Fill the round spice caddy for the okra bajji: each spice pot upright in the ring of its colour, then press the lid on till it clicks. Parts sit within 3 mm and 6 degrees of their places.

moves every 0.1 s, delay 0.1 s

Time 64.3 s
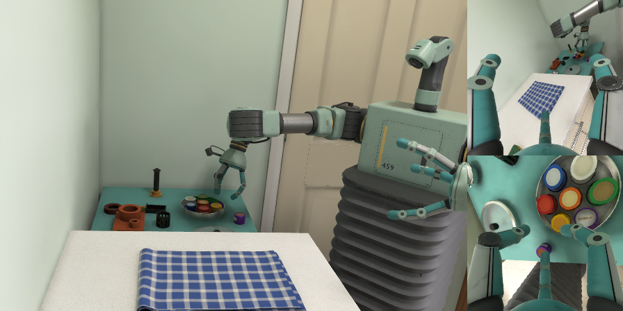C517 R505639605477590464553543573056t500464647i531518646m469518647e515568560 L592565463420508560560503580142t500582647i571459647m429459647e694599446

R518498496495477502500
R518499496495477502500
R517499496494476502500
R517499496494477502500
R517498496494477503500
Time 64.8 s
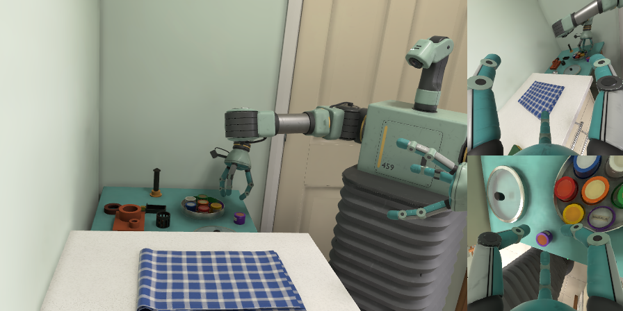C517 R512638603488587452525550583056t500464647i531518646m469518647e513570565 L592565463420508560560503580142t500582647i571459647m429459647e694599446

R517499496495477503500
R517499496495478503500
R514504497496482502500
R510511498497487501500
R506514499
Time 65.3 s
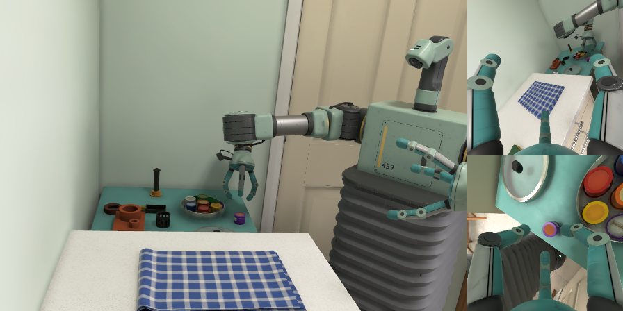C517 R519638601502583444498556583056t500464647i531518646m469518647e512573568 L592565463420508560560503580142t500582647i571459647m429459647e694599446

R503510500
hold
hold
hold
R500508492500499500500t500502500i498498500m502499500
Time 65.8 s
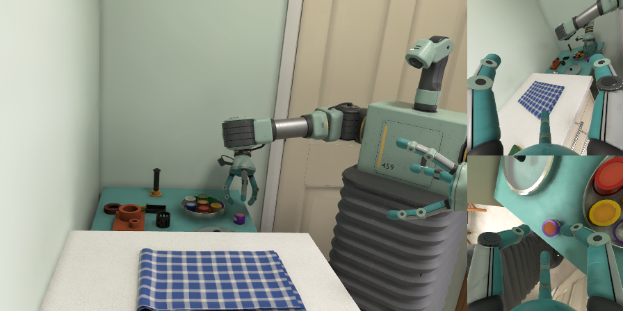C517 R521642601505582443492557582056t500464647i531518646m469518647e512577568 L592565463420508560560503580142t500582647i571459647m429459647e694599446

R500516484t500503499i496498499m504497499
R499521479t500502500i498499500m502499500
R499520481t500503499i497498499m503498499
R499515487t500502501i499499501m502499501
R500510493t500504501i497498501m504498501
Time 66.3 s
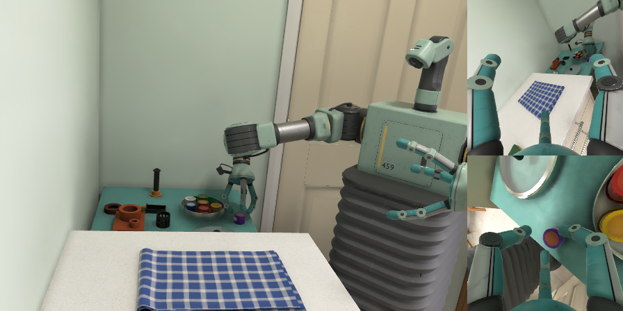C517 R520649595506582443492557582049t500467646i528516646m472516646e515580563 L592565463420508560560503580142t500582647i571459647m429459647e694599446

R500505497
Rt500505500i496498500m505497500
R501500500t500502499i499499499m502499499
Rt500504498i495497498m506497497
hold
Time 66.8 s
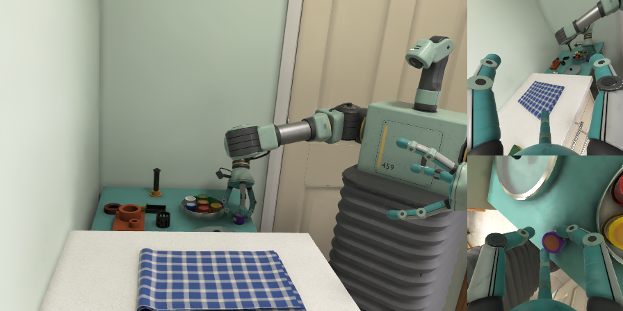C517 R520651593506582443492557582042t500473646i526514647m475514647e516581561 L592565463420508560560503580142t500582647i571459647m429459647e694599446

Rt500503499i494497498m506497498
Rt500502500
hold
Ri494499499
R500495501
R500484501
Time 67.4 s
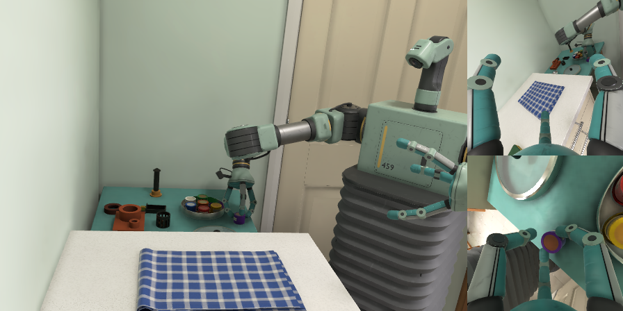C517 R520651593506582443492557582037t500476645i526513646m476512646e516581561 L592565463420508560560503580142t500582647i571459647m429459647e694599446

R499472502500502500500
R496462507500507500500
R493461512500513500500
R489471517500518500500
R487483520499521500500
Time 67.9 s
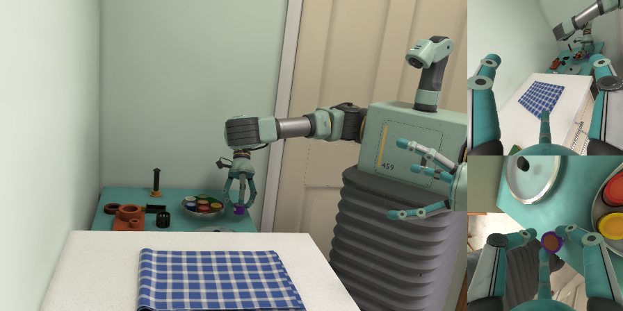C517 R519641595502582443497557582037t500476645i526513646m476512646e514572563 L592565463420508560560503580142t500582647i571459647m429459647e694599446

R485492522499523500500
R484496522500524500500
R484497522500524500500
R484497522500524500500
R484497522500524501500e497492515
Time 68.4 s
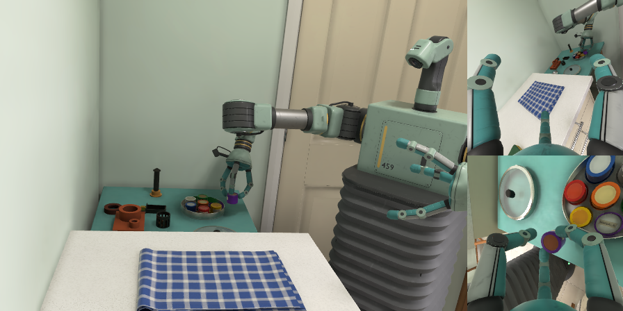C517 R512637603485582445522557579037t500476645i526513646m476512646e511564571 L592565463420508560560503580142t500582647i571459647m429459647e694599446

R484497521500524501500
R484498521500524500500
R484497521500524500500
R484497521500524500500
R485498521500523500500
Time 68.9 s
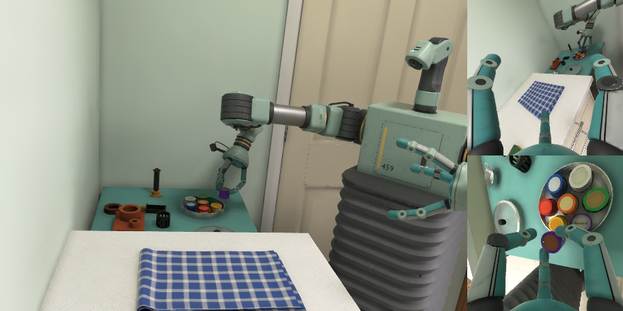C517 R504636611468582452547558567037t500476645i526513646m476512646e509561577 L592565463420508560560503580142t500582647i571459647m429459647e694600446

R486500520500522500500
R487504518500520500500
R491511513501514500500
R495514508501509500500
R498511504
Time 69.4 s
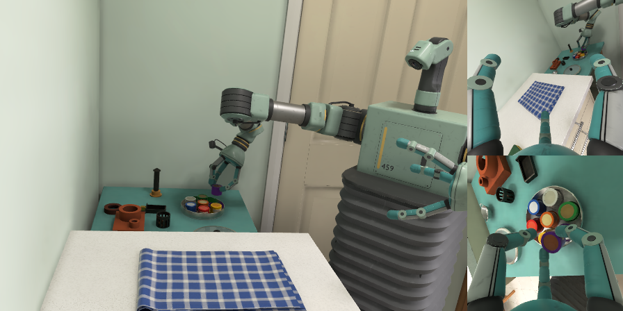C517 R498638619455582464564558551037t500476645i526513646m476512646e509558580 L592565463420508560560503580142t500582647i571459647m429459647e694600446

hold
R501501501
hold
hold
hold
hold
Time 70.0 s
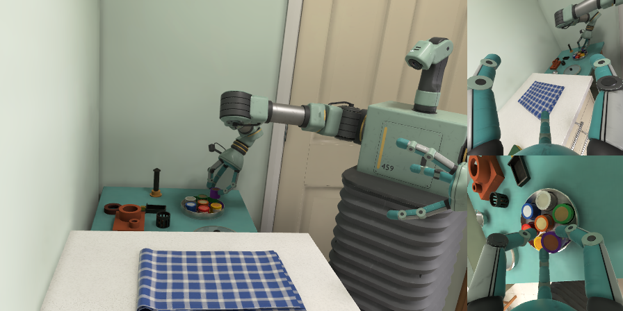C517 R497641620454582466566557549037t500476645i526513646m476512646e509560580 L592565463420508560560503580142t500582647i571459647m429459647e694600446

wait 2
R502506499e500508497
R502514499e499513498
R502519499e499516499
R502519500e499515500
R502517501e500516501
R501513501
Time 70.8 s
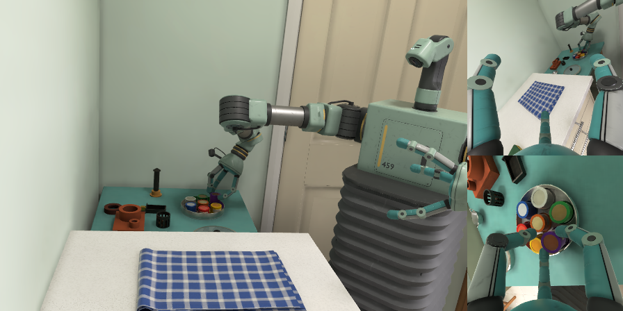C517 R497646619454582466566557549037t500476645i526513646m476512646e508565581 L592565463420508560560503580142t500582647i571459647m429459647e694599446

R501509501
R501504500
hold
hold
hold
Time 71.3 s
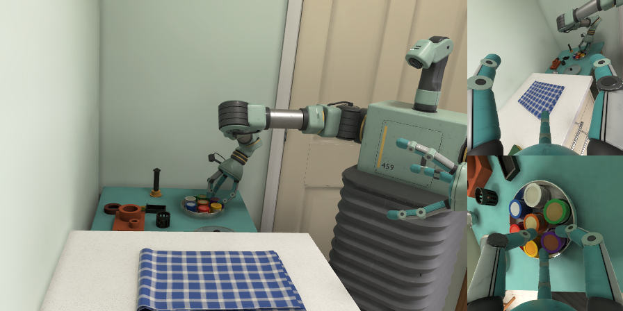C517 R497650619454582466566557549037t500476645i526512646m476512646e508568581 L592565463420508560560503580142t500582647i571459647m429459647e694599446

hold
R501498500t500497500i497501499m502501499
Rt500492501i502503500m497504500
Rt500489501i505505500m494506501
Rt500491501i505505500m493506501
hold
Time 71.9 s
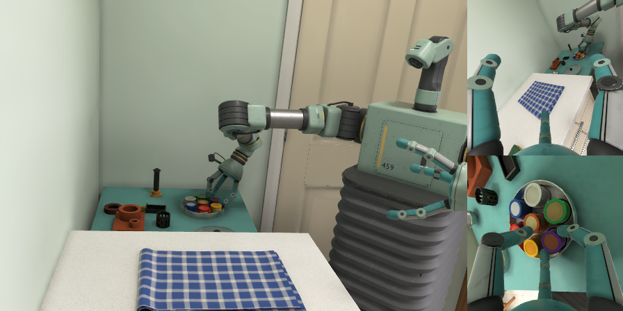C517 R497650619454582466566557549049t500468646i528516646m472516646e508568581 L592565463420508560560503580142t500582647i571459647m429459647e694599446

Rm498501500
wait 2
R501498501
R501495501
R501486500
R501476498499499501500t500504500i497498500m504498500
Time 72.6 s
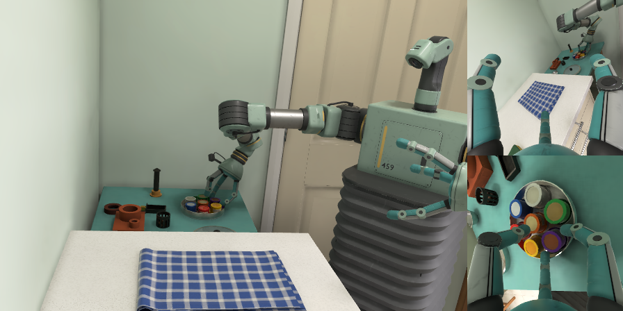C517 R497649619454582466566557549055t500464647i531518646m469518647e508568581 L592565463420508560560503580142t500582647i571459647m429459647e694599446

R502465489499496501500t500505500i496498500
R503460477498492502500t500505500i496498500m504498500
R505467461497486503500t500505500i496498500m504498500e509475471
R506478448495482503500t500504500i496498500m504498500e511484467
R507489440495479503500i496498500m503498500
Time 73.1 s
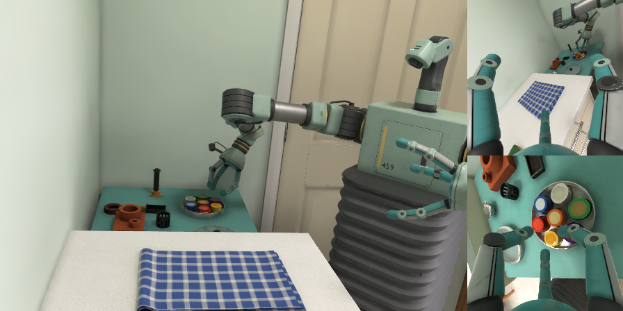C517 R498637611456580460560559554044t500471647i527516646m474515647e510558576 L592565463420508560560503580142t500582647i571459647m429459647e694599446

R507494436494478504500t500505499i494496498m507496498
R507496436494477504500t500501500i498499500m501499500
R507496436494477504500
R507496436494477504500
R507498436494478504500e521498457
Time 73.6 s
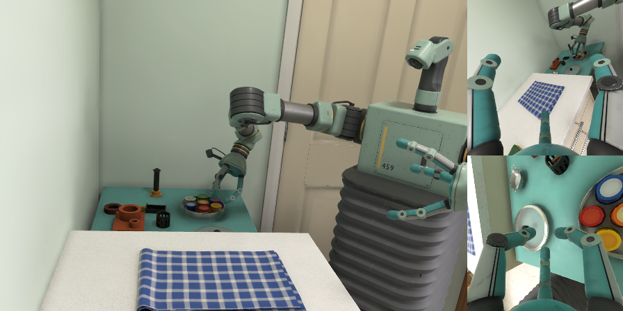C517 R502635585468575442538566564036t500474646i523513646m478513646e515554562 L592565463420508560560503580142t500582647i571459647m429459647e694600446

R506503440495479503500t500499500e521504460
R506511448496482503500
R504517464497487502500
R503519480
R501515492
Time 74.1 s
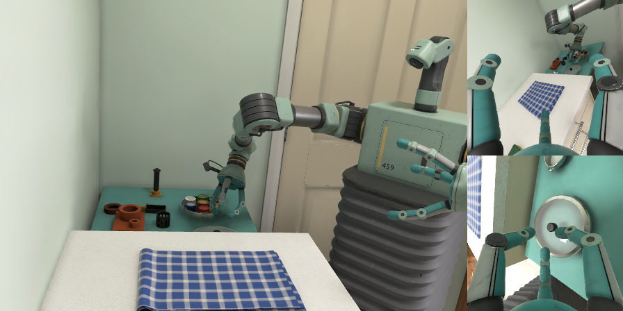C517 R505638564481570431519571568037t500473646i523514646m477513646e523556549 L592565463420508560560503580142t500582647i571459647m429459647e694599446

hold
hold
hold
hold
R497507494
R493515487499499500500t500503499i496497499m504498499
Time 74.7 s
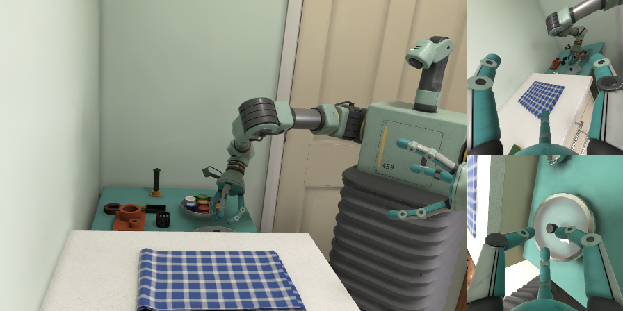C517 R505641562482570431518572567037t500473646i523514646m477513646e523559548 L592565463420508560560503580142t500582647i571459647m429459647e694599446

R490520482t500502500i499499500m501500500
R490520483t500503499i497498499m504498499
R494515488t500501501i499499501m502499501
R497510494t500509501i497498501m503498501
Rm503498501
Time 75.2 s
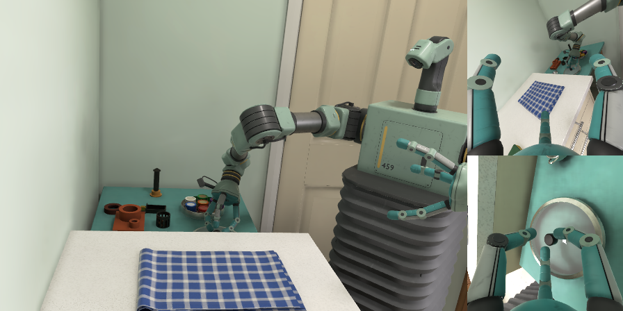C517 R502648556483569430517572567031t500476646i520512646m480512646e525564545 L592565463420508560560503580142t500582647i571459647m429459647e694599446

Rt500505500i496498500m505497500
Rt500502500i495497500m501499500
Rt500503498i496498498m504498498
Rt500507497i492496496m508496496
Rt500508496i490495494m511495494
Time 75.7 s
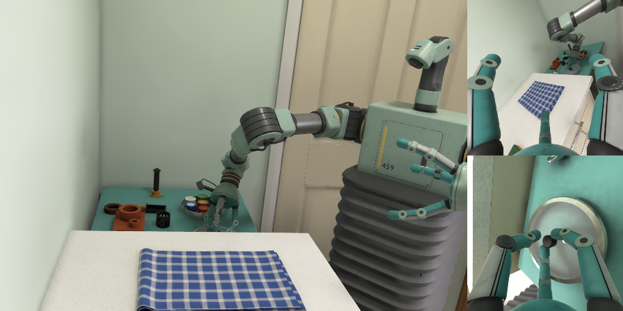C517 R502650556482569430517572567021t500485646i517509647m482509647e525565545 L592565463420508560560503580142t500582647i571459647m429459647e694599446

Ri491496495m510495495
Rt500502499i491497496
hold
hold
Rm510498496
